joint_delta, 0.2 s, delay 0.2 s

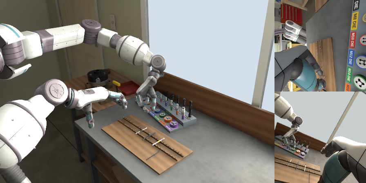R joints 93 34 -73 126 -134 53 -134, 577 162 282, 12 38 -92, 58 72 37, 119, tips 21 -14 152, 30 130 154, 6 130 154. L joints 110 80 -108 83 -47 81 -2, 592 552 95, 46 -50 -73, 87 41 27, 3, tips 22 -41 153, 24 -75 155, 8 -54 93. Torso joints 475. Base. Camera 1068 -556 790, -40 81 -44, 91 42 -5

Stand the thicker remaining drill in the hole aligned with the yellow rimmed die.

R499500500500500499500500t500500500i500500500m500500500 L553365477570274592632499t500500500i500500500m500500500 B500500500
